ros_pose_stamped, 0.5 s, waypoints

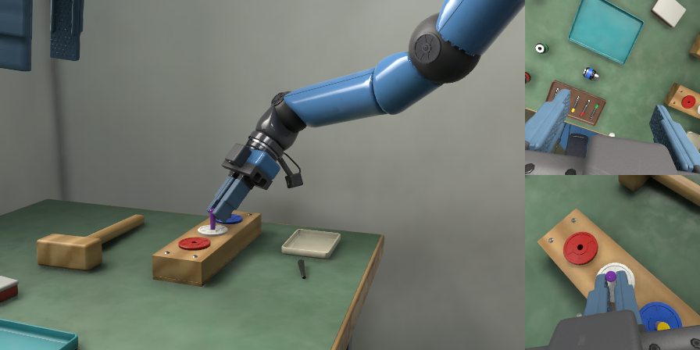R 600 -419 926, 48 48 -73, 70 -71 0, 10. L 662 -11 1196, 15 -6 -99, 9 -99 7, 94. Camera 360 482 1196, 17 -96 -22, -98 -18 0
right_pose: {position: {x: 0.6003, y: -0.4190, z: 0.9255}, orientation: {x: -0.860, y: -0.355, z: -0.339, w: 0.139}}
right_gripper: {position: 0.0105}
left_pose: {position: {x: 0.6624, y: -0.0108, z: 1.1961}, orientation: {x: 0.996, y: 0.049, z: 0.072, w: 0.032}}
left_gripper: {position: 0.0940}

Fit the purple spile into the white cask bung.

right_pose: {position: {x: 0.6008, y: -0.4192, z: 0.9207}, orientation: {x: -0.860, y: -0.354, z: -0.339, w: 0.139}}
right_gripper: {position: 0.0255}
left_pose: {position: {x: 0.6623, y: -0.0106, z: 1.1961}, orientation: {x: 0.996, y: 0.049, z: 0.072, w: 0.032}}
